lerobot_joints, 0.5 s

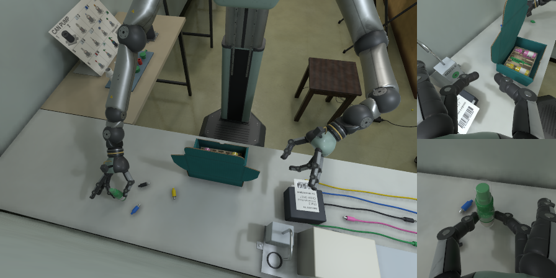R joints 50 28 -82 27 0 14 163, 796 -349 50, 80 23 -56, 29 -96 1, 23, tips 0 -21 144, 23 93 137, 0 20 146, -23 93 137. L joints 11 43 -8 91 -56 1 113, 603 246 204, 53 -68 -51, -83 -54 -15, 28, tips 0 24 145, 23 -103 129, 0 -22 147, -23 -103 129. Torso joints 885. Base. Camera 939 74 837, -49 -15 -86, -22 97 -4
{"right_j1.pos": 50.1, "right_j2.pos": 27.7, "right_j3.pos": -81.7, "right_j4.pos": 27.4, "right_j5.pos": -0.5, "right_j6.pos": 14.1, "right_j7.pos": 162.7, "right_grip.pos": 18, "right_thumb_x.pos": 0.0, "right_thumb_y.pos": -21.2, "right_thumb_z.pos": 144.4, "right_index_x.pos": 23.0, "right_index_y.pos": 92.7, "right_index_z.pos": 137.2, "right_middle_x.pos": 0.0, "right_middle_y.pos": 19.7, "right_middle_z.pos": 146.0, "right_ring_x.pos": -23.0, "right_ring_y.pos": 92.7, "right_ring_z.pos": 137.2, "left_j1.pos": 11.3, "left_j2.pos": 43.0, "left_j3.pos": -8.4, "left_j4.pos": 91.3, "left_j5.pos": -56.4, "left_j6.pos": 0.6, "left_j7.pos": 113.2, "left_grip.pos": 22, "left_thumb_x.pos": 0.0, "left_thumb_y.pos": 23.6, "left_thumb_z.pos": 144.8, "left_index_x.pos": 23.0, "left_index_y.pos": -102.8, "left_index_z.pos": 128.9, "left_middle_x.pos": 0.0, "left_middle_y.pos": -21.8, "left_middle_z.pos": 146.5, "left_ring_x.pos": -23.0, "left_ring_y.pos": -102.7, "left_ring_z.pos": 128.9, "t1.pos": 885.5, "forward.pos": 0.0, "left.pos": 0.0, "turn_left.pos": 0.0}

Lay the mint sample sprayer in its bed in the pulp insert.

{"right_j1.pos": 47.0, "right_j2.pos": 47.8, "right_j3.pos": -80.0, "right_j4.pos": 64.0, "right_j5.pos": -4.2, "right_j6.pos": 2.1, "right_j7.pos": 141.3, "right_grip.pos": 7, "right_thumb_x.pos": 0.0, "right_thumb_y.pos": -9.6, "right_thumb_z.pos": 140.7, "right_index_x.pos": 23.0, "right_index_y.pos": 79.3, "right_index_z.pos": 144.8, "right_middle_x.pos": 0.0, "right_middle_y.pos": 1.7, "right_middle_z.pos": 139.0, "right_ring_x.pos": -23.0, "right_ring_y.pos": 79.3, "right_ring_z.pos": 144.8, "left_j1.pos": 11.4, "left_j2.pos": 42.9, "left_j3.pos": -8.5, "left_j4.pos": 91.2, "left_j5.pos": -56.4, "left_j6.pos": 0.6, "left_j7.pos": 113.2, "left_grip.pos": 22, "left_thumb_x.pos": 0.0, "left_thumb_y.pos": 24.0, "left_thumb_z.pos": 144.6, "left_index_x.pos": 23.0, "left_index_y.pos": -102.7, "left_index_z.pos": 129.0, "left_middle_x.pos": 0.0, "left_middle_y.pos": -21.6, "left_middle_z.pos": 146.7, "left_ring_x.pos": -23.0, "left_ring_y.pos": -102.9, "left_ring_z.pos": 128.5, "t1.pos": 885.8, "forward.pos": 0.0, "left.pos": 0.0, "turn_left.pos": 0.0}
